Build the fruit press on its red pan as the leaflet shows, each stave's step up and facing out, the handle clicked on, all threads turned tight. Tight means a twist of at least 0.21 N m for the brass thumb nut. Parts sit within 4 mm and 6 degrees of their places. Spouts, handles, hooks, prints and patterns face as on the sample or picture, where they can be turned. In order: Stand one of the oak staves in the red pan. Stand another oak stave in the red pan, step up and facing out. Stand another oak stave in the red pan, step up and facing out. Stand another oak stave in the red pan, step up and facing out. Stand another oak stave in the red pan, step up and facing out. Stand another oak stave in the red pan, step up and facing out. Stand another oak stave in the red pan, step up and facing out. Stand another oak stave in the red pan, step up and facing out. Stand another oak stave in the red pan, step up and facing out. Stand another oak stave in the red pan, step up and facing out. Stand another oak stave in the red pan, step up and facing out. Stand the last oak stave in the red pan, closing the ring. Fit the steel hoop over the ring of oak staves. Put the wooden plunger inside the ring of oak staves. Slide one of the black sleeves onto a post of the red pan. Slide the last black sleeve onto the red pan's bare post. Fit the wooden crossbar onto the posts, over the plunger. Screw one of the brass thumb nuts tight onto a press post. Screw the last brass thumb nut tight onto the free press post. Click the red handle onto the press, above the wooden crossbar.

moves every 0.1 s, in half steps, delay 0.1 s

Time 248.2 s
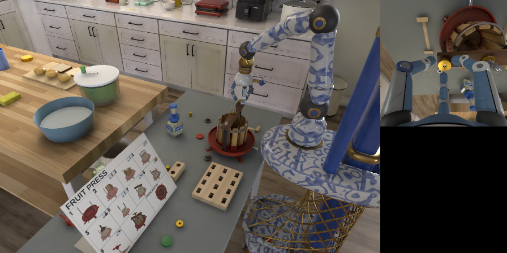C537 R563677534500600501419500442038t500473646i524513647m477513646e615569489

R500500500500384500500
R500500498500384500500
R500502500500384500500t500504500i496498500m503498500
R500502500502384500500t500505500
R502502498502390500500t500505500i496498500m504498500
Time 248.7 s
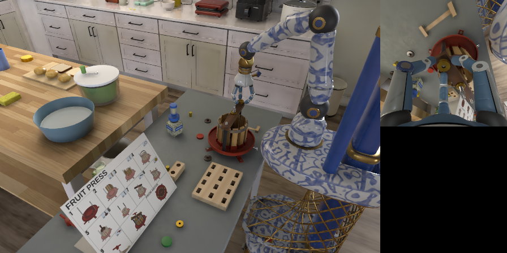C537 R563677534500600500511500401035t500475646i522513647m478513646e615570490

R502502498500408500500t500505500i496498500m504498500
R502502500500434500500t500505500i496498500m504498500
R500500500500466500500t500499500i496498500m504498500
Rt500499500i496497500m499500500
Ri496497500m499501500
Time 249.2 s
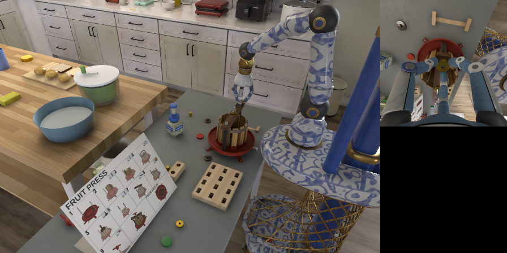C537 R563677534500600500566500425026t500478647i517510647m482510647e615570490

Rt500504499i497499499m503499499
R500500500500510500500t500508497i493496496m509495496
R498500498500536500500t500508497i492496495m510494496
R500500498500566500500t500509497i491495495m510494496
R500500500500594500500t500510496i488494494m511493495
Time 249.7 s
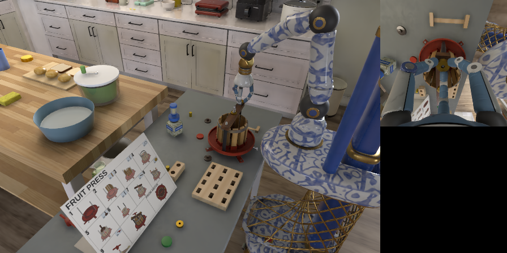C537 R563677534500600500552500415023t500479647i516508646m483510646e615570490

R500500500500610500500t500511495i487493493m512492494
R500500500500616500500t500512495i485492492m514491493
R500500502500616500500t500513494i484491491m516490492
R500500502498616500500t500514494i483490490m517489491
R500498502498618500500
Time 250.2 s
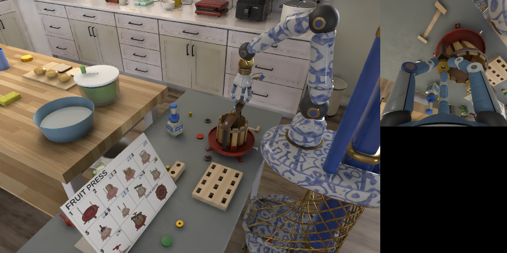C537 R563678534500600501456501410022t500480646i515509646m483510646e615570490

R502498502500618500500
R502500502500616500500
R502500502500616500500
R502498502500618500500
R502498502500618500500
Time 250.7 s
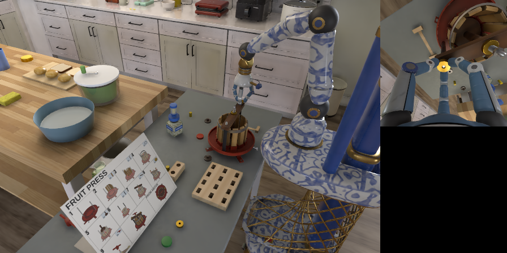C537 R563678534500600500400500495022t500481646i516509646m484511646e615570490

R504500502500616500500
R504500502500616500500
R504498502498618500500
R504498502498618500500
R504500500500616500500i481491490m514489491
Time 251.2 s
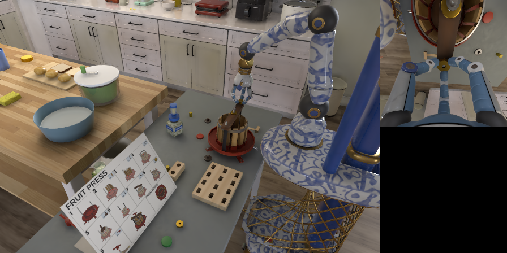C537 R563678534500600500447500585022t500481646i517508646m485510646e615570490

R504500500500616500500
R504498500500616500500e498500492
R502500500500618500500
R502500500500618500500
R502498500500618500500t501513494i479492489
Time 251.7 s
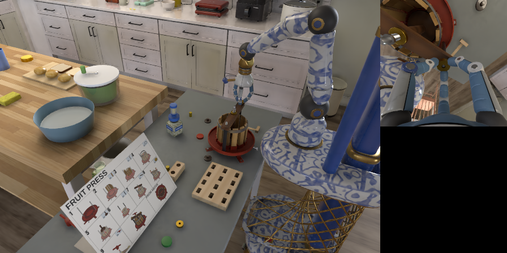C537 R563678534500600500548500588022t500480647i517508646m485510646e614570488

R502500500500616500500
R502500500500616500500
R502498500498616500500
R500500500498616500500
R500498498500610498500t501509496i489495494m510495495
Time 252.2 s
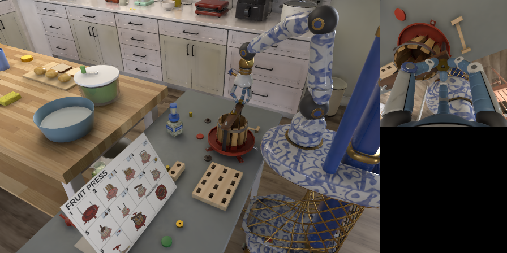C537 R563678534500600500600500501022t500480647i515508646m483509646e614570488

R500496498500594498500t500501499i498499499m502499499
R500496500500568500500t500499500i501500500m500501500
R500496500500534500500t500499500i501501500m499500500
Rt500498500i502501500m499500500
Rt500498500i502501500m498500500
